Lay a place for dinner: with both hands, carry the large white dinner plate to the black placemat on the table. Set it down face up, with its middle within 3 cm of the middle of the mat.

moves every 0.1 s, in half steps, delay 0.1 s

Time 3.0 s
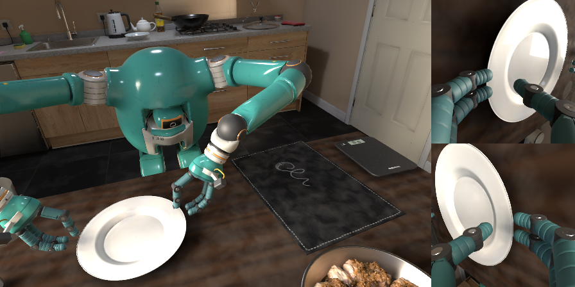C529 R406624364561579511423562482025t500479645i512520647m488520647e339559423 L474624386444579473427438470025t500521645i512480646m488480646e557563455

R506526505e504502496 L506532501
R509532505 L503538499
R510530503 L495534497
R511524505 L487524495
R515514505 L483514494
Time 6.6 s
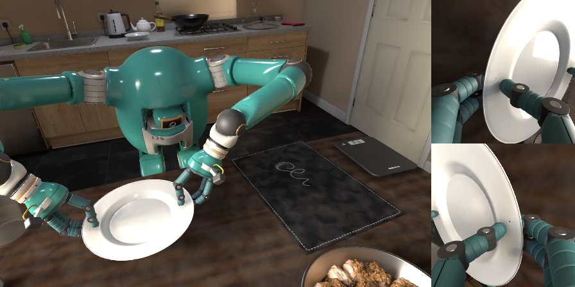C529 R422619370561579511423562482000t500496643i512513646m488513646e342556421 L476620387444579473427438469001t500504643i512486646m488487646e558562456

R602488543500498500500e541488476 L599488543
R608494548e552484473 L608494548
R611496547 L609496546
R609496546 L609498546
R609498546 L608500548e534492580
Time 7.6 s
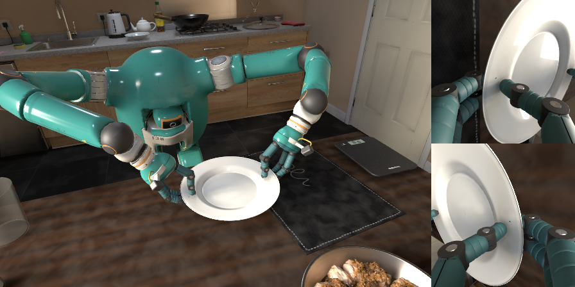C529 R480618393560579511423561482000t500496643i512513646m488513646e375548408 L533619410445579472428438469001t500504643i512486646m488487646e581559497

R609498546e603488501 L608500548
R609498546e602494507 L607498545i500507498
R609498546e603496514 L607500545501498498500m500506498
R605498544e600500519 L605502544
R604502543e599504526 L604502543
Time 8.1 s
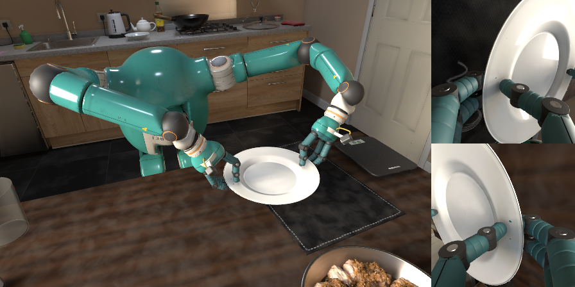C529 R510618405560579512423561481000t500496644i512513647m488513646e403546409 L563619422445579472428439468001t500504643i512486646m488487646e582557511

R597510543e596514528 L595510542
R588516538e587524528 L587516537
R572520530e572528525 L571522529
R559526525e558530523 L557528524t500499500
R540530518501500498500e541528516 L538534517
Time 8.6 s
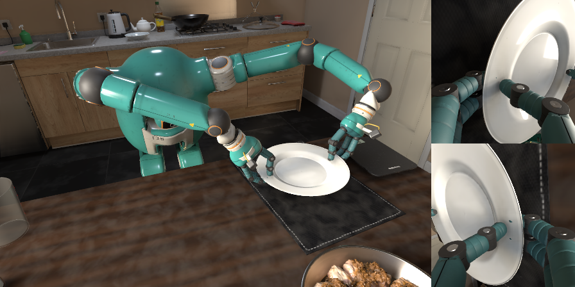C529 R533622414560579512423561481000t500496644i512514647m488513646e427551415 L587623432446579472428439468001t500504643i512486646m488487646e583558512

R526534511e528524512 L524536510
R512532504 L508534502
R504526502 L501528498
R498522499 L496524498
R500514500 L496516498
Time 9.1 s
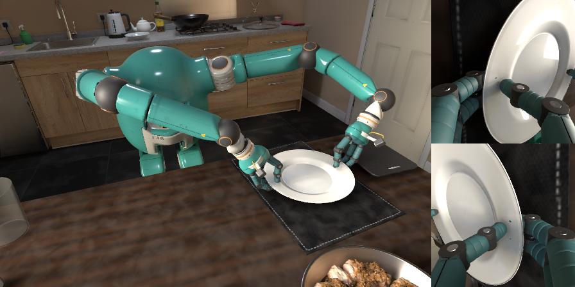C529 R538630416560579512423562481000t500496644i512513647m488513646e434558418 L592631434446579472428439468001t500505643i512486646m488487646e583561510

R499508502 L496508498
hold
hold
R498498499
R500500500t500501500i500494498m500494498 L496502498499500502500i500505498m500505499
R500500500t500501500i500498499m500498499 Lt500499500i500502500m500502500
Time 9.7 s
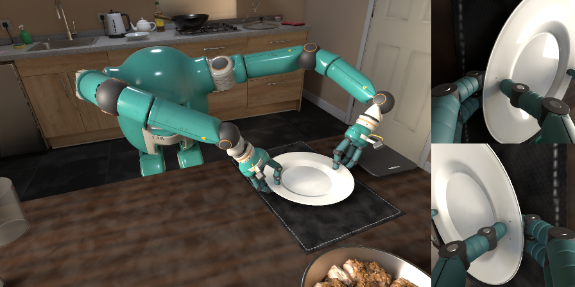C529 R538632416560579512424562481000t500496644i512513647m488513646e434559418 L592633434446579472428439468001t500505643i512487646m488487646e583562509

Rt500499500i500501500m500501500 Lt500501500i500499500m500499500
Rt500497500i500502500m500502500 L497500496502500501500t500503500i500498500m500498500
Rt500496500i500503500m500503500 Lt500504500i500497499m500497499
Rt500495501i500504500m500504500 Lt500505500i500497499m500497499
Rt500486501i500508500m500508500 L498502499t500512501i500493499m500492499
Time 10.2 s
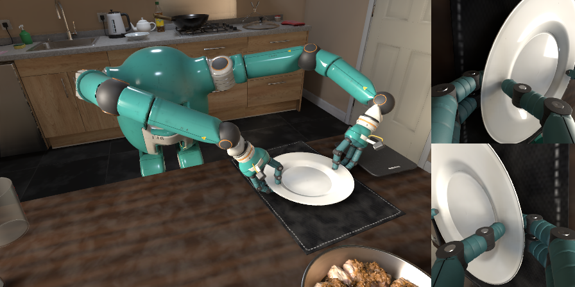C529 R539632416560579512424562481006t500493644i512516647m488516647e434559418 L591633434445579472428438468007t500507643i512483647m488483647e583562509

Rt500487501i500505500m500506500 Lt500512502m500492500
Rt500489501i500502500m500502500 Lt500510502i500496501m500496501
Ri500499500 Li500501500m500501500
R498500499 L502500501m500503500
R493498496m500499500 L507498504t500502500i500502500m500503500
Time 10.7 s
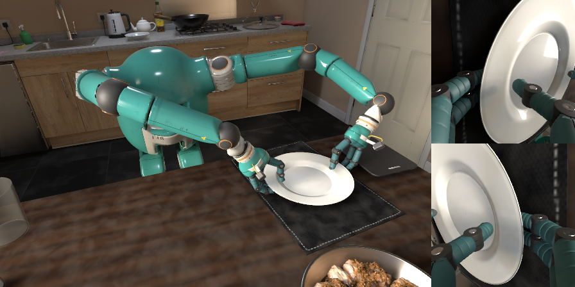C529 R538632416560579512423562481025t500479645i512521647m488521647e434559418 L591633434445579472428438468025t500520645i512478646m488477646e583562509

R485496495 L515496505
R477494493 L521496508
R474494489 L524494510
R476486490 L525486508
R476474495498498499500t500498500i500502500m500502500 L522472509t500502500i500498500m500498500
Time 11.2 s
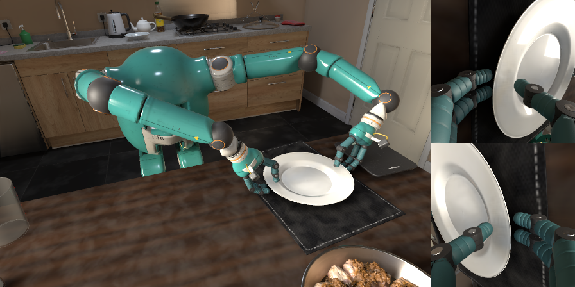C529 R533631414560579512423562481025t500479645i512521647m488521647e430557415 L596632435445579472428438468025t500522645i512479646m488479647e583563508

R477450506494490499500 L516450522
R476430521487484498500t500496500i500504500m500504500 L509430536t500504500i500496500m500495500
R478416538484480496500t500489500i500511500m500511500 L499416547t500512500i500488500m500488500
R481412546484478496500t500496500i500503500m500503500e474428516 L493414550t500504500i500496500m500496500
R485422544486480497500t500490500i500509500m500509500 L489424548t500510500i500490500m500490500
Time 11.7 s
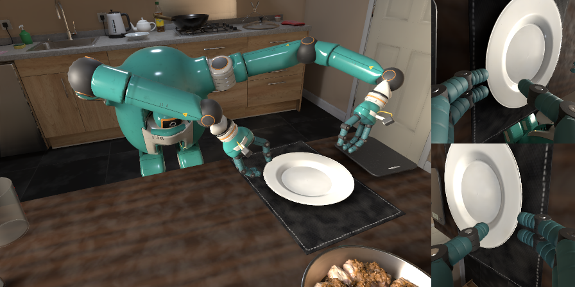C529 R527614420561579512428561466039t500472646i512527647m488527647e423545415 L599615444445579472428438468040t500529645i512472647m488472647e582558515

R488440537489484499500t500486500i500514500m500514500 L489440539t500514500i500485500m500486500
R494466521t500478500i500523500m500523500 L494466521t500522500i500477500m500477500
Rt500474500i500527500m500527500 L497490505t500526500i500473500m500473500
R500500500500500500500t500472499i500528499m500528499 Lt500527500i500472500m500472500
Rt500477500i500522500m500522500 Lt500525500i500479500m500479500
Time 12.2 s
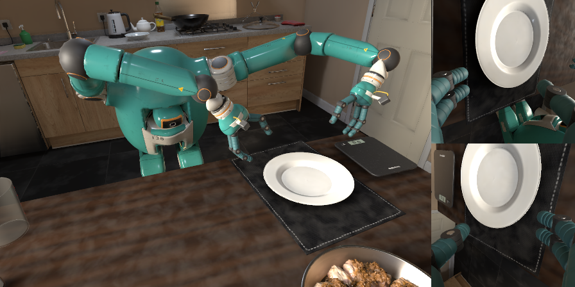C529 R525603426560579512432559456090t500446646i512553648m488553648e419535418 L597604450445579472428438468091t500555646i512446647m488446647e581552524

R500500500i500515499m500515499 Lt500515500i500486500m500486500
Ri500509499m500509499 L500500500t500507499i500492499m500492499
Rt500495499 Lt500502499
Rt500497500
Rm500501500
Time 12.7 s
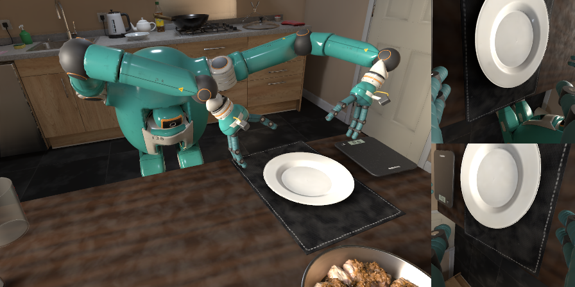C529 R525603426560579512432559456126t500426646i512573646m488573646e419535418 L597604450445579472428438468126t500574646i512426647m488427647e581552524

hold
hold
hold
hold
hold
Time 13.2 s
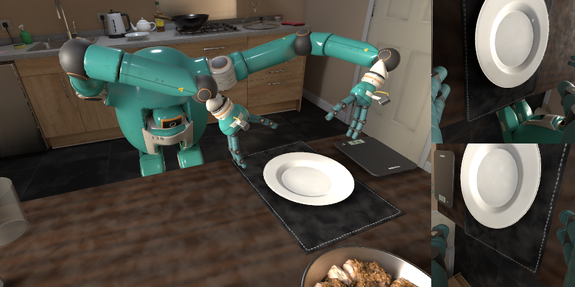C529 R525603426560579512432559456126t500425646i512573646m488574646e419535418 L597604450445579472428438468126t500575645i512426647m488426647e581552524

hold
hold
hold
hold
hold
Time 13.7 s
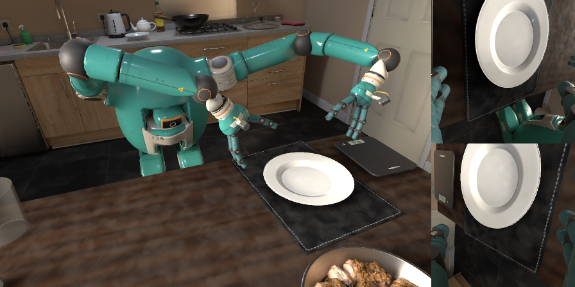C529 R525603426560579512432559456126t500425646i512573646m488574646e419535418 L597604450445579472428438468126t500575645i512426647m488426647e581552524

done
